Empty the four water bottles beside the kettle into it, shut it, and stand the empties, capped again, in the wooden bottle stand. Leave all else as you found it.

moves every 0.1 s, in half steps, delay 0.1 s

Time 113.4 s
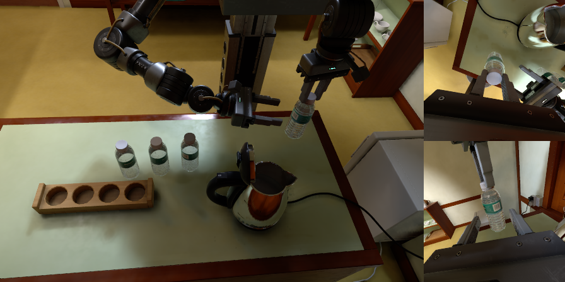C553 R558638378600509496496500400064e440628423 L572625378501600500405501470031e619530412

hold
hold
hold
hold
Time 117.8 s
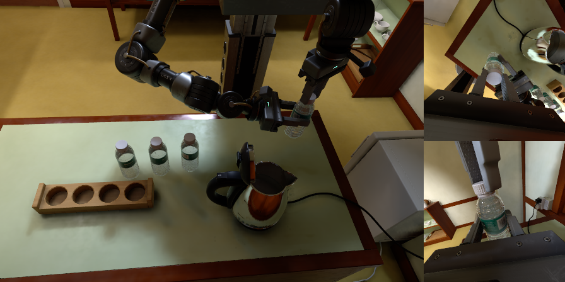C553 R576640378600509498498500400046e454633416 L572625378500600501419501441031e620532411

R500500500
hold
hold
R500500500500504500506
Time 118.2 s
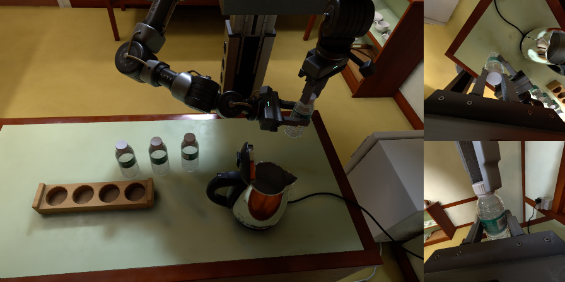C553 R576640378600509497497500400046e454633416 L572625378500600501419501441031e620532411

hold
R500498500500502500505
hold
hold
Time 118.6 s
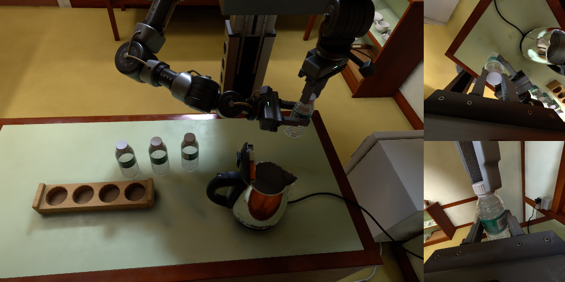C553 R576640378600509498498500400045e454633416 L572625378500600500420501441031e620532411

hold
hold
hold
L500498500500484500500
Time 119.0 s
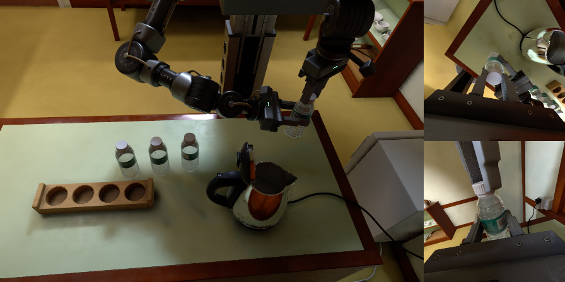C553 R576640378600509498498500400045e454633416 L572625378500600501420501441031e620532411

L500498500500468500500
R500500500500504500500 L500500500498454501500
L500500500498448501500
L500498500500464500500
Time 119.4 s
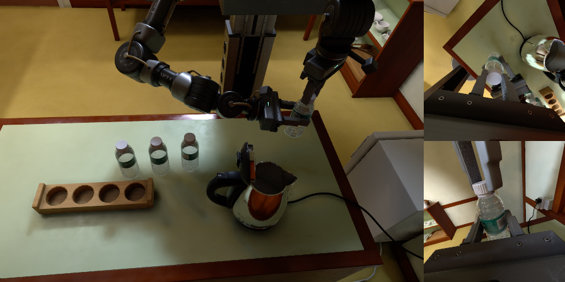C553 R576640378600509497497500400045e454633417 L572625378500600501435501424031e621534410

L500498500
hold
hold
R502500499500506500500 L500498500498472501500
